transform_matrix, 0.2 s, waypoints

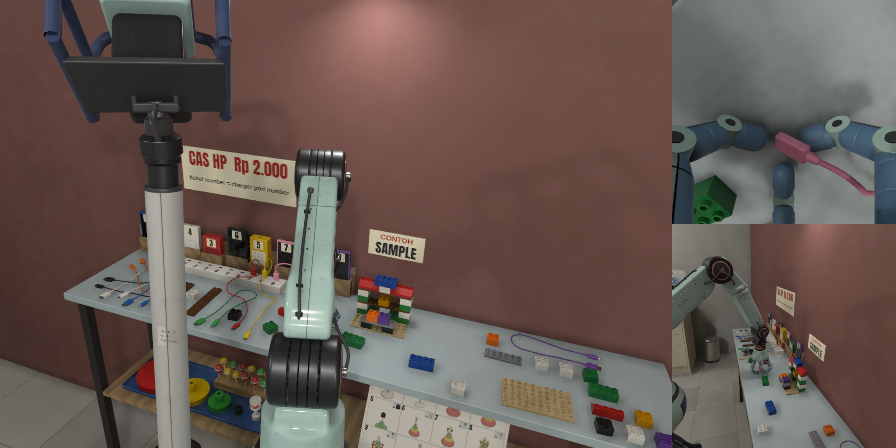R 458 59 0, 4 1 -100, 97 22 4, 29, tips 0 -23 132, 19 11 132, -20 11 133. Base. Camera -654 -125 829, 91 12 -39, 14 -99 4
matrix: -0.223 0.974 0.037 0.458 0.975 0.223 0.011 0.059 0.003 0.039 -0.999 0.000; gripper: 0.029; thumb: 0.000 -0.023 0.132; index: 0.019 0.011 0.132; middle: -0.020 0.011 0.133
base: 0.000 0.000 0.000

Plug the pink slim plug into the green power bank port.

matrix: -0.223 0.974 0.037 0.457 0.975 0.223 0.011 0.060 0.003 0.039 -0.999 0.003; gripper: 0.030; index: 0.020 0.012 0.132
